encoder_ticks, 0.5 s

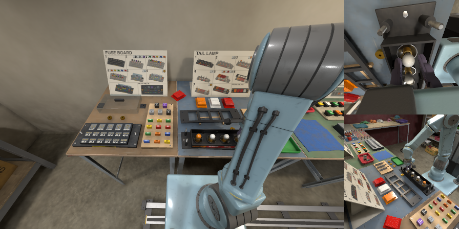R joints -16 16 -51 135 10 43 21, 347 -153 55, -1 1 -100, -99 -12 1, 32. Torso joints 431. Base. Camera 18 186 575, 66 1 -76, 2 -100 0
1868,2227,1471,3586,2157,2538,2289,32,431,0,0,2048

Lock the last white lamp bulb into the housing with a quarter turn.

1700,2113,1448,3586,1983,2606,2449,36,431,0,0,2048
